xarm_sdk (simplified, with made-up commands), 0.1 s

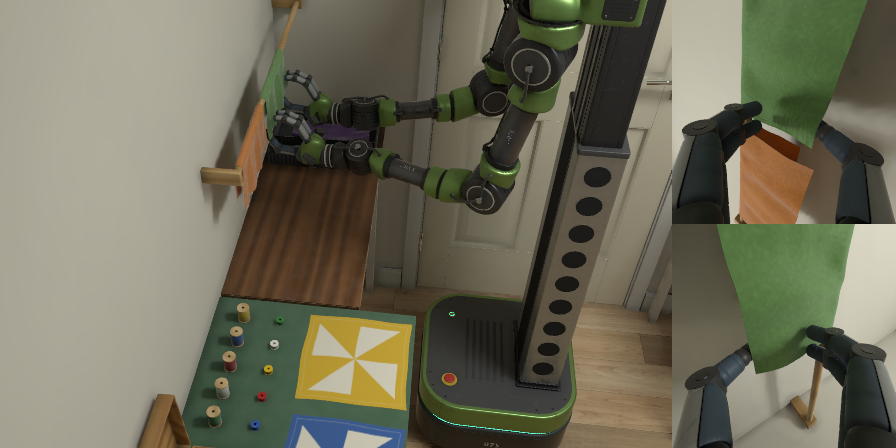R 688 -154 314, 84 -8 53, -53 5 85, 48, tips 0 -33 146, 12 32 146, -12 32 147. L 679 42 319, 84 -8 53, 53 -5 -85, 48, tips 0 33 145, 12 -32 146, -12 -32 147. Base. Camera 297 1669 1506, 10 -73 -68, -99 -14 0
right.set_servo_cartesian([688.1, -154.0, 314.2, 57.8, 0.2, 84.4])
right.set_gripper_position(325)
right.move_thumb(0.0, -33.1, 145.8)
right.move_index(11.5, 32.2, 146.5)
right.move_middle(-11.5, 32.1, 146.5)
left.set_servo_cartesian([679.0, 42.0, 319.3, -57.9, 0.0, -95.6])
left.set_gripper_position(323)
left.move_thumb(0.0, 33.1, 145.4)
left.move_index(11.5, -31.9, 146.5)
left.move_middle(-11.5, -32.1, 146.8)
base.move(0.0, 0.0, 0.0)

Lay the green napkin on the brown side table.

right.set_servo_cartesian([689.3, -154.2, 310.2, 57.8, 0.2, 84.4])
right.set_gripper_position(264)
right.move_thumb(0.0, -27.7, 145.8)
right.move_index(11.5, 27.3, 146.5)
right.move_middle(-11.5, 27.1, 146.5)
left.set_servo_cartesian([680.1, 41.8, 316.6, -57.9, 0.0, -95.6])
left.set_gripper_position(264)
left.move_thumb(0.0, 28.2, 145.4)
left.move_index(11.5, -26.9, 146.5)
left.move_middle(-11.5, -27.1, 146.8)
base.move(0.1, 0.0, 0.0)
